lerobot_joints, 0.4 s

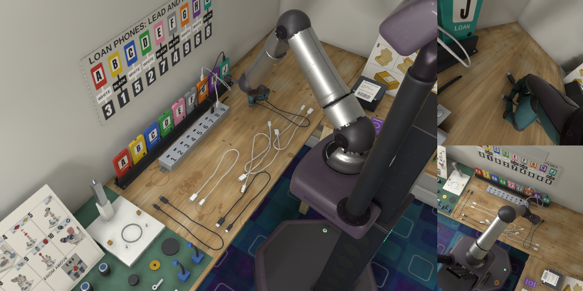R joints 11 57 2 95 103 -36 -47, 555 -179 11, 0 -1 -100, 26 -96 0, 1, tips 18 35 106, 18 58 108, 6 44 67, -10 40 59, -21 40 54. Torso joints 686. Base. Camera -175 811 1168, 45 -47 -76, -72 -69 0
{"j1.pos": 11.0, "j2.pos": 57.4, "j3.pos": 2.4, "j4.pos": 95.4, "j5.pos": 102.6, "j6.pos": -36.3, "j7.pos": -46.5, "grip.pos": 1, "thumb_x.pos": 18.0, "thumb_y.pos": 34.6, "thumb_z.pos": 105.8, "index_x.pos": 18.4, "index_y.pos": 57.5, "index_z.pos": 107.5, "middle_x.pos": 6.0, "middle_y.pos": 44.0, "middle_z.pos": 66.5, "ring_x.pos": -9.7, "ring_y.pos": 40.0, "ring_z.pos": 59.0, "little_x.pos": -21.1, "little_y.pos": 39.6, "little_z.pos": 53.8, "t1.pos": 685.6, "forward.pos": 0.0, "left.pos": 0.0, "turn_left.pos": 0.0}

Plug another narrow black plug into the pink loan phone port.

{"j1.pos": 11.7, "j2.pos": 55.0, "j3.pos": 3.3, "j4.pos": 96.4, "j5.pos": 104.0, "j6.pos": -37.1, "j7.pos": -48.8, "grip.pos": 0, "thumb_x.pos": 18.2, "thumb_y.pos": 41.4, "thumb_z.pos": 103.3, "index_x.pos": 19.8, "index_y.pos": 50.4, "index_z.pos": 103.4, "middle_x.pos": 7.0, "middle_y.pos": 44.0, "middle_z.pos": 62.9, "ring_x.pos": -9.7, "ring_y.pos": 41.1, "ring_z.pos": 56.7, "little_x.pos": -21.3, "little_y.pos": 40.8, "little_z.pos": 51.3, "t1.pos": 685.5, "forward.pos": 0.0, "left.pos": 0.0, "turn_left.pos": 0.0}
